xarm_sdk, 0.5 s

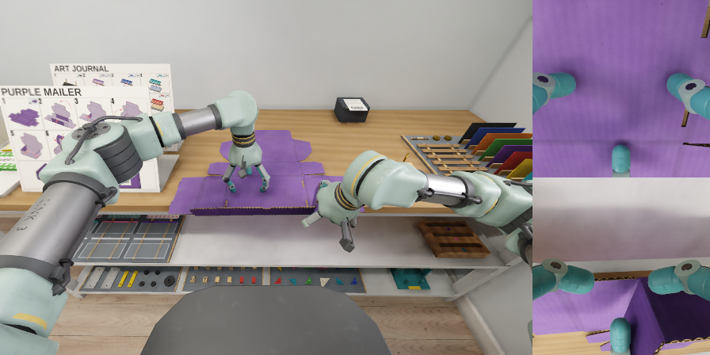R 451 -145 26, 41 12 -90, 40 87 30, 47, tips 0 -32 132, 28 16 132, -27 15 132. L 579 55 17, 0 -1 -100, -50 87 -1, 85, tips 0 50 146, 44 -25 147, -44 -25 146. Base. Head 0 43. Camera 106 -1 474, 73 0 -68, 0 -100 0
right.set_servo_cartesian([451.2, -145.3, 25.7, 161.7, 17.8, 149.4])
right.set_gripper_position(282)
right.move_thumb(0.0, -31.7, 132.4)
right.move_index(27.5, 15.9, 132.4)
right.move_middle(-27.4, 15.0, 132.0)
left.set_servo_cartesian([578.5, 54.8, 17.1, -179.4, -0.2, -150.0])
left.set_gripper_position(507)
left.move_thumb(0.0, 50.4, 146.4)
left.move_index(43.7, -25.0, 146.5)
left.move_middle(-43.6, -25.3, 146.1)
base.move(0.0, 0.0, 0.0)
head.move(-0.1, 42.6)

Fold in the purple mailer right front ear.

right.set_servo_cartesian([454.4, -130.4, 34.0, 167.1, 23.0, 149.8])
right.set_gripper_position(283)
right.move_thumb(0.0, -31.1, 132.5)
right.move_index(27.6, 16.0, 132.7)
right.move_middle(-26.8, 15.5, 132.6)
left.set_servo_cartesian([576.6, 55.2, 3.9, -180.1, 0.0, -150.4])
left.set_gripper_position(547)
left.move_thumb(0.0, 52.2, 146.6)
left.move_index(48.3, -26.5, 148.0)
left.move_middle(-44.4, -29.8, 146.7)
base.move(-0.1, 0.0, 0.0)
